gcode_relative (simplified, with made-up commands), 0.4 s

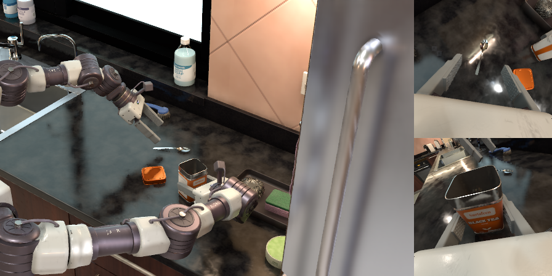R 701 -126 41, 21 94 -28, 98 -21 0, 64. L 787 89 72, 42 -53 -74, -78 -62 0, 85. Camera -443 -1123 1246, 63 52 -57, 65 -76 3

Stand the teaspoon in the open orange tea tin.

T1 G91 G1 X0.0 Y-0.1 Z0.0 A0.0 B0.0 C0.0 S54.5
T2 G91 G1 X2.6 Y-1.1 Z-9.8 A0.0 B0.0 C-0.8 S46.2
